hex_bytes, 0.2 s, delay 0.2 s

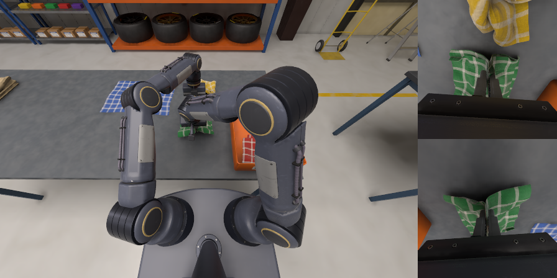R -68 559 425, -2 93 36, -100 0 -7, 3. L -72 559 571, 1 99 -14, 100 0 7, 4. Base. Head 0 58. Camera 1451, 0 85 53, 100 0 0

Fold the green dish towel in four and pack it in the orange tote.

7C37CA6E27C1814769FDA7B67C36F37E6801761FFF800800800800800
